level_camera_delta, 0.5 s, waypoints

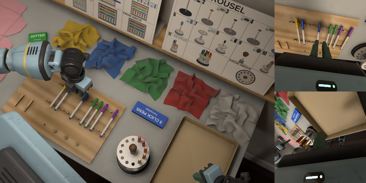R 201 993 141, -39 86 34, 44 50 -75, 0. L -227 1034 469, -6 100 -8, 82 1 -57, 14. Base. Camera 1163, 0 91 42, 100 0 0

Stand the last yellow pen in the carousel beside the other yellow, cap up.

R500500500500500500501 L428567587462490525500 B500500500
